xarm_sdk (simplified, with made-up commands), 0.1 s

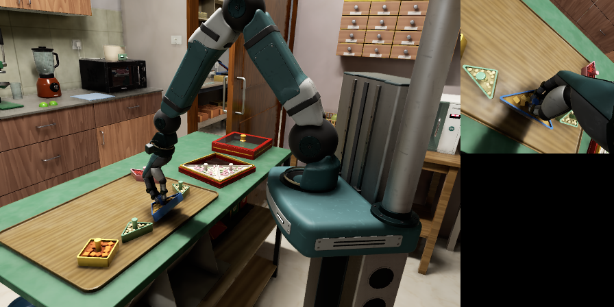R 437 -180 64, -31 33 -89, 67 -59 -45, 5, tips 15 38 123, 22 60 125, 4 56 123. Base. Camera 354 680 519, -13 -93 -34, -99 12 4
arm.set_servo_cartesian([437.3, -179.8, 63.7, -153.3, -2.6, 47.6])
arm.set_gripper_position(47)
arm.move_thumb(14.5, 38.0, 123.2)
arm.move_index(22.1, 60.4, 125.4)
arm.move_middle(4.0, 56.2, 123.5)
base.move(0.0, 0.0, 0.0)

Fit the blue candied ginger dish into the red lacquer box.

arm.set_servo_cartesian([437.7, -180.5, 94.3, -157.8, -3.6, 47.8])
arm.set_gripper_position(0)
arm.move_thumb(16.6, 45.9, 120.5)
arm.move_index(20.0, 49.3, 121.4)
arm.move_middle(4.0, 56.0, 123.5)
